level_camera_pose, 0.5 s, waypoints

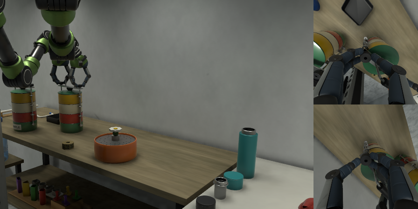R -397 257 1681, 0 100 0, -91 0 -42, 19, tips 0 -20 145, 12 17 146, -12 15 146. L -517 257 1767, 0 100 0, 100 0 1, 18, tips 0 20 145, 12 -14 146, -12 -17 146. Base. Camera 1322, 0 21 98, 100 -2 0
R401564670500600500409500458019t500500500i500500500m500500500 L371564692500600500600500501018t500500500i500500500m500500500 B500500500

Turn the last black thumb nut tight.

R401564670500600500463500407023t500499500i500502500m500502500 L371564692500600499572500570022i500499500m500498500 B500501500
